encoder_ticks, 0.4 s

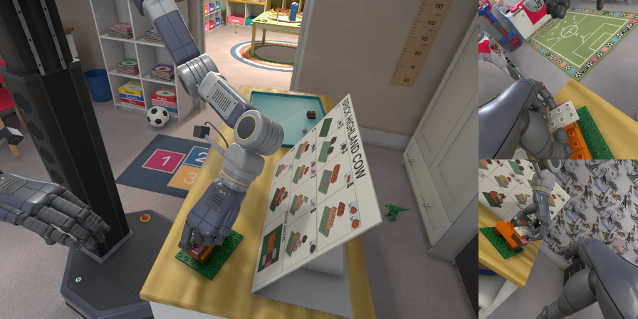R joints 107 87 -147 125 -76 -22 129, 346 -277 927, 43 8 -90, 85 30 44, 96, tips 15 -12 123, 21 106 124, 4 106 125, -13 107 122, -28 104 102. L joints -18 53 -25 38 55 -78 -60, 492 -130 857, -18 4 -98, 4 100 3, 21, tips 16 -21 106, 17 -70 106, 6 -45 63, -10 -43 56, -22 -42 51. Torso joints 629. Base. Camera 700 -405 1311, -35 71 -61, 88 48 6
3265,3038,379,3473,1187,1799,3521,96,15,-12,123,21,106,124,4,106,125,-13,107,122,-28,104,102,1841,2648,1762,2482,2675,1156,1367,21,16,-21,106,17,-70,106,6,-45,63,-10,-43,56,-22,-42,51,629,0,0,2048

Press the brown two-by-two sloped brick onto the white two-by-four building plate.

3265,3037,379,3473,1186,1799,3521,96,15,-12,123,21,106,124,4,106,125,-13,107,122,-28,104,102,1849,2656,1763,2526,2671,1119,1402,27,15,-17,107,16,-76,107,6,-44,73,-10,-41,63,-21,-40,58,629,0,0,2048
